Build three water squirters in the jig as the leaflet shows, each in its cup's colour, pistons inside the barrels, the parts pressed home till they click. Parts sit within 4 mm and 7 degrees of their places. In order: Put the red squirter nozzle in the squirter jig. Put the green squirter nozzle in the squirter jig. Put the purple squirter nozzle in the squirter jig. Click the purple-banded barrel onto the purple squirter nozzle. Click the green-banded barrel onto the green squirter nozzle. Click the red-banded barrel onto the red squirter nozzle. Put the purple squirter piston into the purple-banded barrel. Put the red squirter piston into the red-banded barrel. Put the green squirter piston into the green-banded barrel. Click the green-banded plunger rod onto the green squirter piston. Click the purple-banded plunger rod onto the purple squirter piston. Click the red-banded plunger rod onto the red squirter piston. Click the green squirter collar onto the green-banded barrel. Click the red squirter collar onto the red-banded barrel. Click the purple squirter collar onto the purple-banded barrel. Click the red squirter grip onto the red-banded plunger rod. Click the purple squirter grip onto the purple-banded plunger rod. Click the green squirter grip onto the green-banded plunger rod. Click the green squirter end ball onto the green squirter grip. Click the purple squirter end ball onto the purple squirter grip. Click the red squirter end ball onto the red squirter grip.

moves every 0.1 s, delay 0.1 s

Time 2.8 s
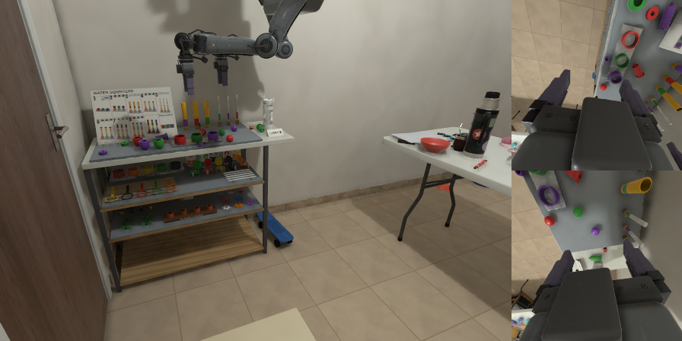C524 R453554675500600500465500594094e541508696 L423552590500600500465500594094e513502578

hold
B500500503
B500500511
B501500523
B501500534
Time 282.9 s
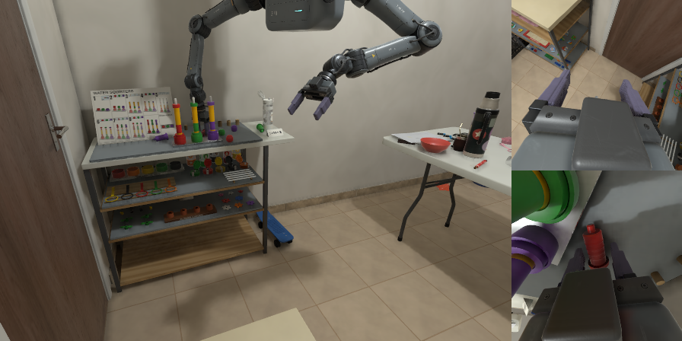C524 R424620648504600508411500546050e428480669 L537553478443562447432500573094e653497533

R500505500500500500460
R500502500500500500460
hold
hold
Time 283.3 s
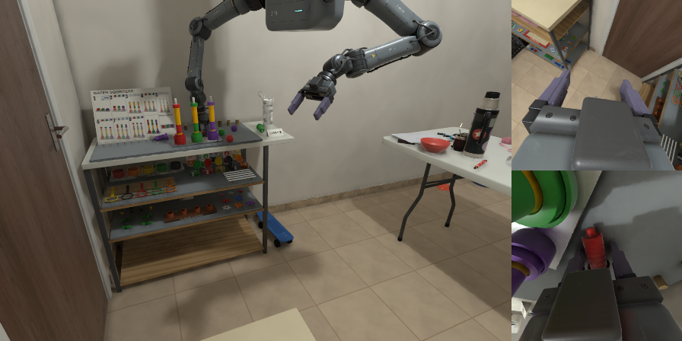C524 R424622648504600508411500546046e428482667 L537553478443562447432500573094e653497533

R500500500500500500461
hold
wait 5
R500493500
R497485501499500501500
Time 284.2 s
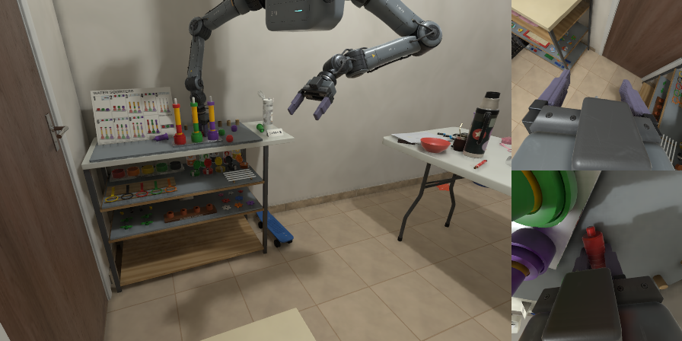C524 R424622648504600508411500546030e428482667 L537553478443562447432500573094e653497533

R487475503495499503500
R478469505491498505500
R474471505487496506500
R474476503484495508500
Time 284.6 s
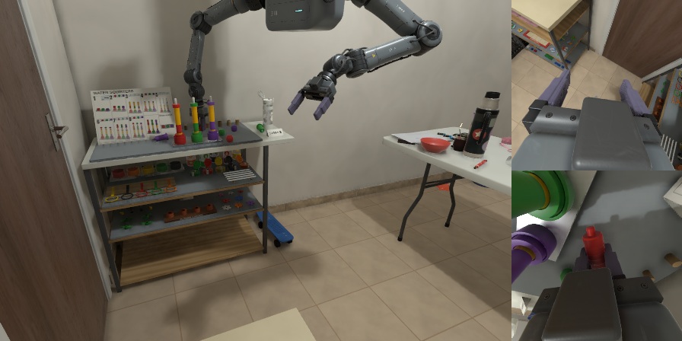C524 R419612649500600501411499545030e429473676 L537553478443562447432500573094e653497533

R475478502484496508500
R475479502483496508500
R474479500483495508500
R475478499483495508500
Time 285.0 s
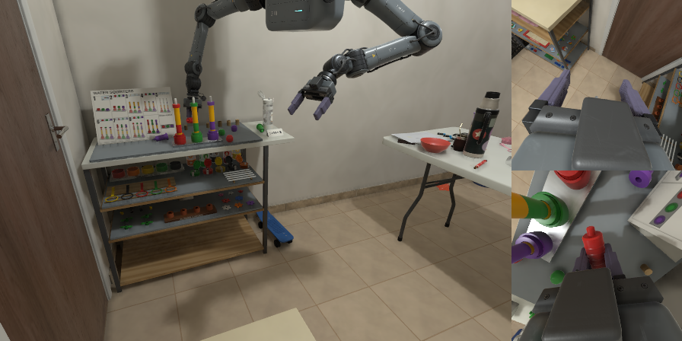C524 R408602650490597476408500538030e434464688 L537553478443562447432500573094e653497533

R476477497483495507500
R477475496482496507500
R479473494482496506500
R481472491483495506500
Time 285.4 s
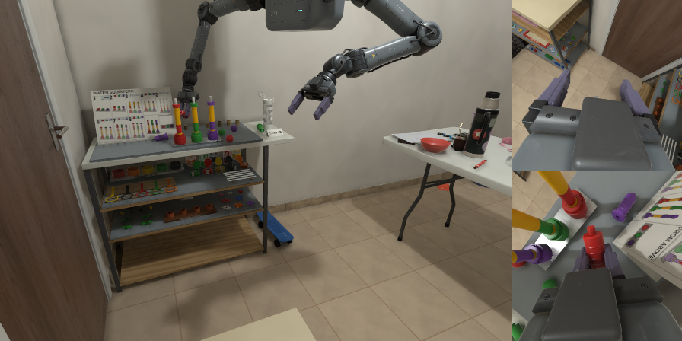C524 R397592648483585451405500532030e437461692 L537553478443562447432500573094e653497533

R484472487482495506500
R488471484482496506500
R491471482482496505500
R494471481482495505500
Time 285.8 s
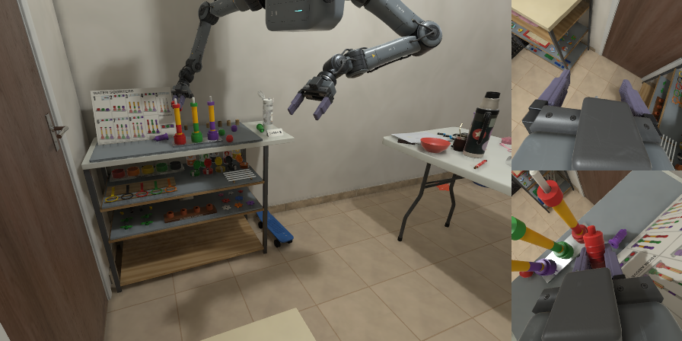C524 R390579643482567428403500525030e438462693 L537553478443562447432500573094e653497533

R498472478482495505500
R501472476482496504500e495516490
R503473475481496504500e496521488
R505473474481495504500
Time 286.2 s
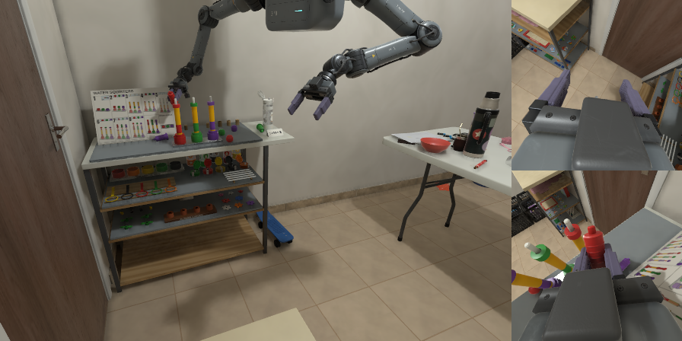C524 R389566633484544412402500518030e437467690 L537553478443562447432500573094e653497533

R509476475481495503500
R509477474481496502500
R512477471482496502500e506523494
R514477469484496502500e507516499
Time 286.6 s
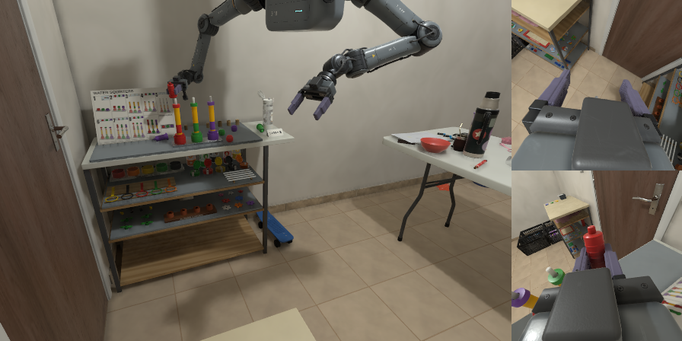C524 R393555622490517402401500510030e437478685 L537553478443562447432500573094e653497533

R513485473489498502500e505508500
R509495479495499501500e502503500
R505504489e503506500
R502508497
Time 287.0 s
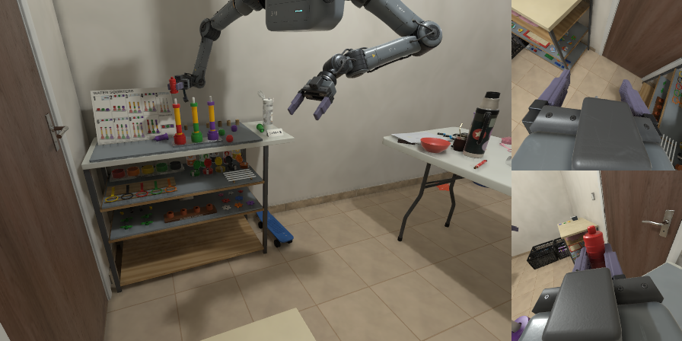C524 R399549611494500400400500506030e439482685 L537553478443562447432500573094e653497533

R501507500
hold
hold
hold
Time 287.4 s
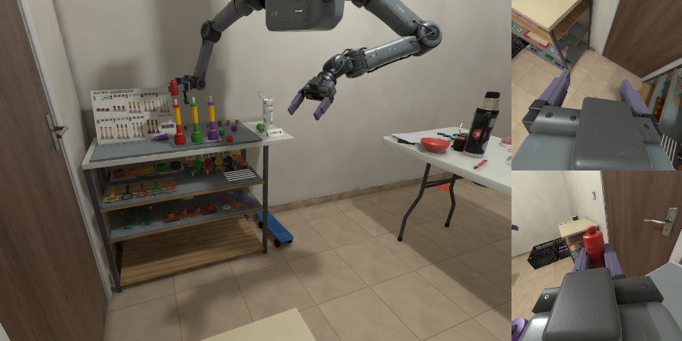C524 R399551610494500400400500506030e440485685 L537553478443562447432500573094e653497533

hold
R500494501
R500487502501499500500
R502484506503496500500
R506485510505493500500
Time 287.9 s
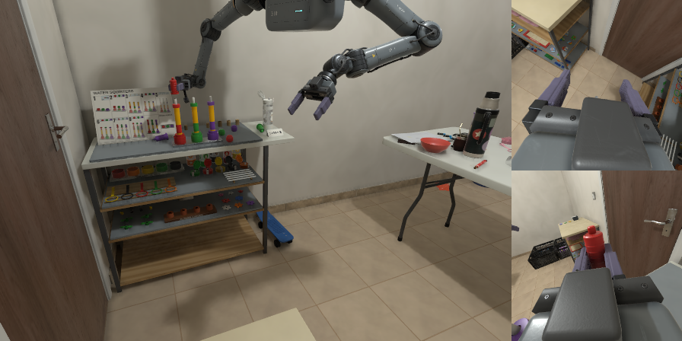C524 R399548610494501400400500506030e439481686 L537553478443562447432500573094e653497533

R510497515508490500500
R511511519511488500500
R512520520513486501500
R512523519515484502500
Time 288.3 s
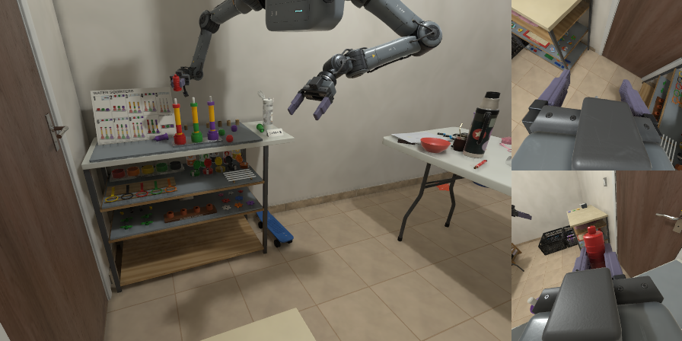C524 R403547617508513401400500492030e438472690 L537553478443562447432500573094e653497533

R511524520516483503500
R511524520515484503500
R510524520514484504500
R510524519514484505500
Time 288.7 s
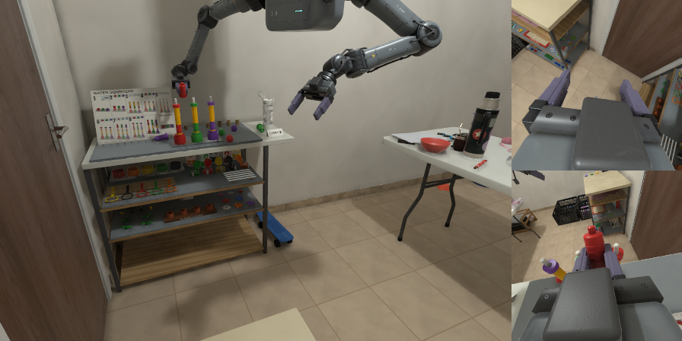C524 R407556625528532410405499470030e436465690 L537553478443562447432500573094e653497533

R509524520514485506500
R510524521514484507500e490493489
R510525521514483508500e489499487
R509525521513483509500e489502486
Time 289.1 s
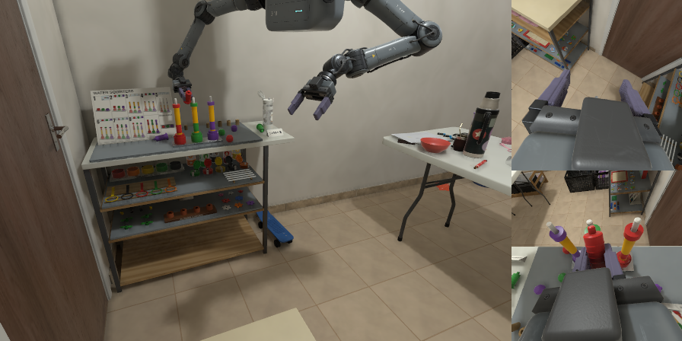C524 R412568635545554429416499446030e432461687 L537553478443562447432500573094e653497533

R508525522513483510500e491502487
R508525522512482510500e494504488
R508525521511483511500e496505493
R507525521511483512500e499505497
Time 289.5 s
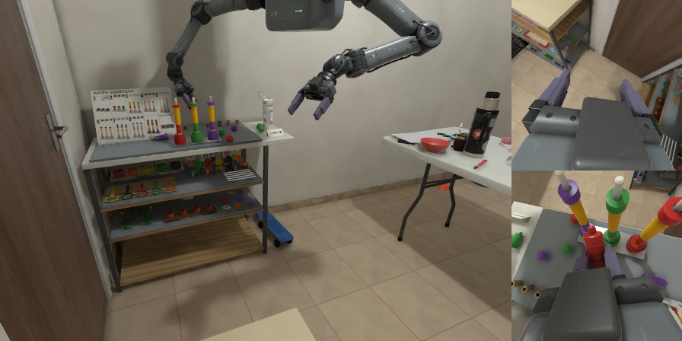C524 R415577643550570450430499429030e429462682 L537553478443562447432500573094e653497533

R507524521510483513500e501504501
R506523521508483513500
R505523520507484513500
R504524519507484514500
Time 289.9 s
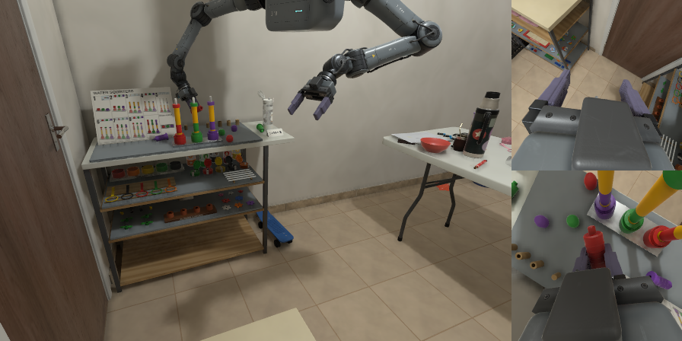C524 R418588653546585474451499413030e429464681 L537553478443562447432500573094e653497533

R504525517506484514500
R503525516505484514500
R502528514504484515500
R501531511503485515500e504514500
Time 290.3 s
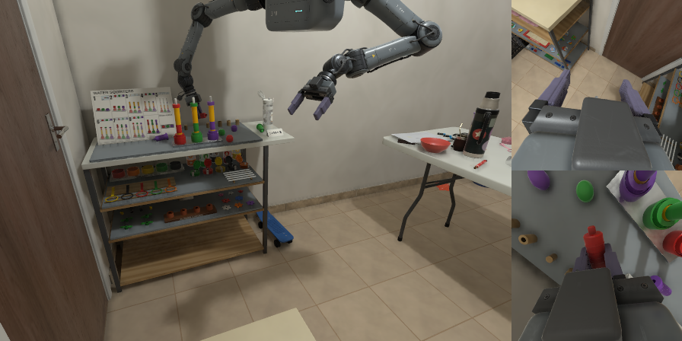C524 R419600662528596493478500402030e430465682 L537553478443562447432500573094e653497533

R501532508501488511500e504520497
R501531505500493507500
R499523501500497504500
R500515500
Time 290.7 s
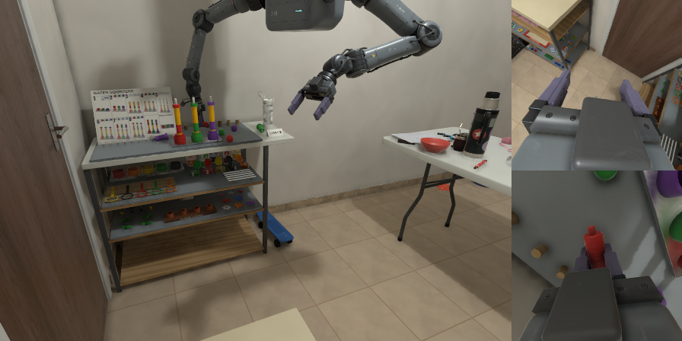C524 R420614666512599499496499400030e431473679 L537553478443562447432500573094e653497533

R500507501
R500502500
hold
hold
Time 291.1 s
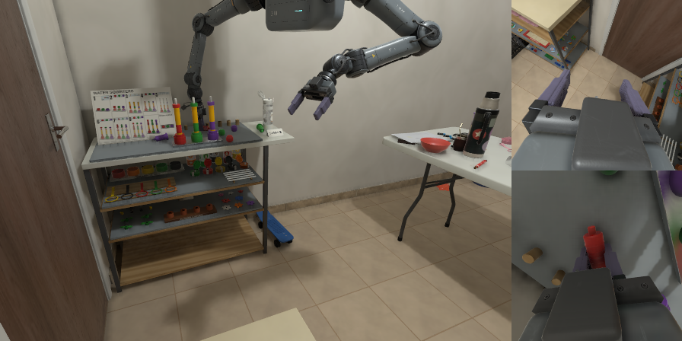C524 R420619666511599499497499400030e431477677 L537553478443562447432500573094e653497533

hold
R500502501
R500504501
R500505501
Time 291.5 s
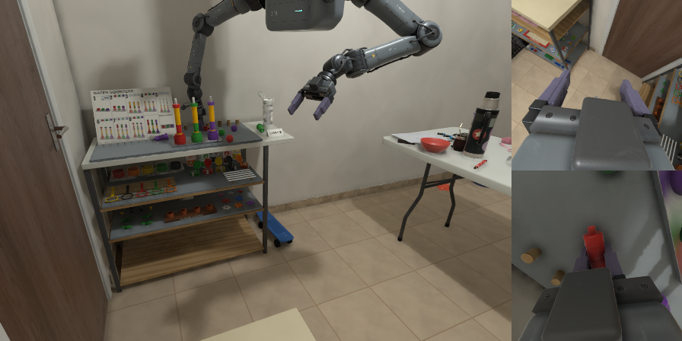C524 R419619666511599499497499400030e431477677 L537553478443562447432500573094e653497533

R500504501501500500520
R500502501
R500501501
hold
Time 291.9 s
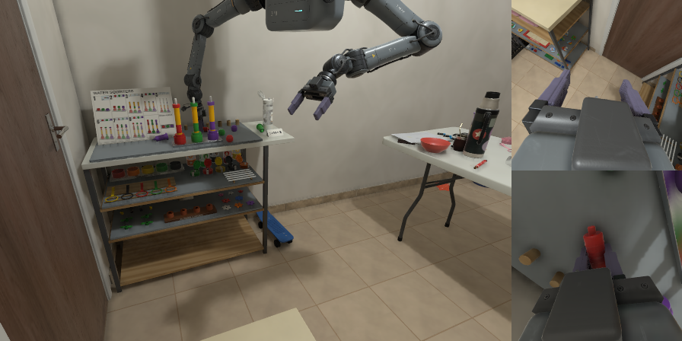C524 R419621666511599500497500400030e431478676 L537553478443562447432500573094e653497533

hold
hold
hold
hold
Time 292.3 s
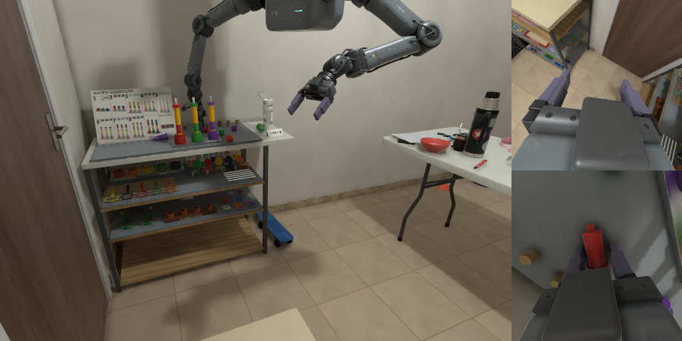C524 R419621666511599500497500400050e431478676 L537553478443562447432500573094e653497533

hold
R500494500
R500487500
R499479500
